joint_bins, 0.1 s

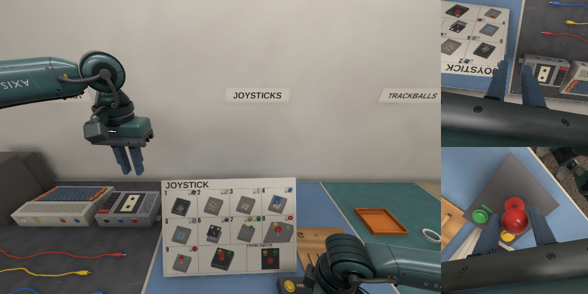R joints 61 64 -95 132 -119 77 -164, 285 -227 91, -2 1 -100, -83 56 2, 41. L joints 120 45 -105 102 -68 93 -130, 442 203 379, 0 1 -100, 9 100 1, 21. Torso joints 500. Base. Camera 119 0 629, 86 0 -51, 0 -100 0

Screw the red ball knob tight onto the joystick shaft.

123 128 133 128 127 130 169 70 128 128 128 128 128 128 128 48 128 128 128 128
